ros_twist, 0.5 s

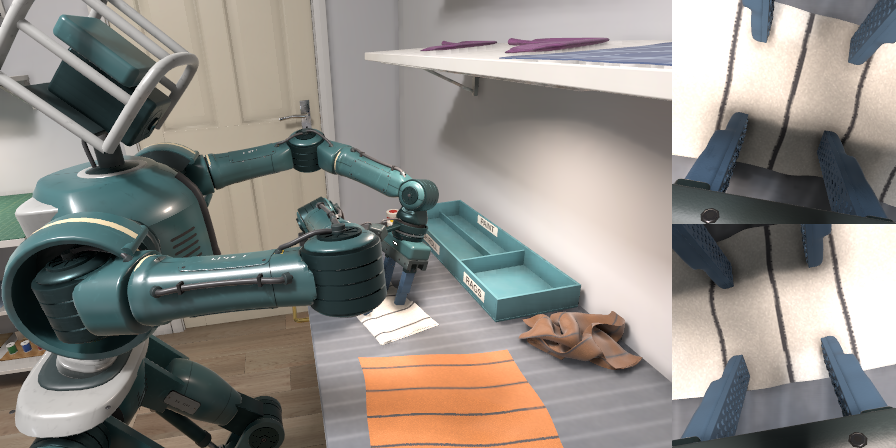R 414 21 19, 33 11 -94, 27 -96 -2, 56. L 488 39 16, -30 -9 -95, -27 96 0, 54. Base. Camera 303 -709 498, 10 92 -39, 99 -13 -7

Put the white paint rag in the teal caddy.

right_twist: {linear: {x: 0.000, y: 0.000, z: -0.007}, angular: {x: 0.00, y: 0.00, z: 0.00}}
right_gripper: {position: 0.053}
left_twist: {linear: {x: 0.000, y: 0.000, z: -0.006}, angular: {x: 0.00, y: 0.00, z: 0.00}}
left_gripper: {position: 0.054}
cmd_vel: {linear: {x: 0.000, y: 0.000}, angular: {z: 0.000}}
